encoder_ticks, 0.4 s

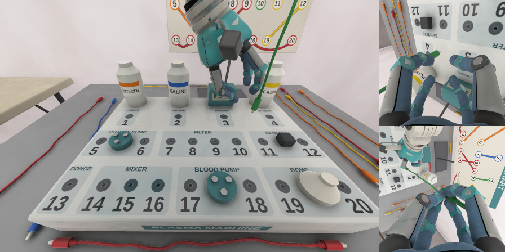R joints 152 58 -97 125 -72 73 -41, 350 -97 1249, 62 1 -79, 55 -71 43, 3, tips 0 -2 123, 13 0 122, 0 14 122, -6 0 127. L joints 86 25 -82 96 -92 48 -140, 403 -103 941, 1 -55 -83, -69 60 -40, 36, tips 0 25 123, 24 0 123, 0 -25 123, -25 0 123. Torso joints 451. Base. Head 0 41. Camera 161 0 1051, 75 0 -66, 0 -100 0
3772,2707,949,3472,1234,2883,1587,3,0,-2,123,13,0,122,0,14,122,-6,0,127,3026,2336,1120,3136,1001,2589,459,36,0,25,123,24,0,123,0,-25,123,-25,0,123,451,0,0,2048,2049,2515

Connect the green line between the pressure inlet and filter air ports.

3772,2707,949,3473,1233,2883,1587,0,0,13,114,-7,0,110,0,-6,111,23,0,108,3006,2261,1108,3064,971,2555,458,18,0,24,123,23,0,123,0,-23,123,-23,0,123,451,0,0,2048,2049,2515
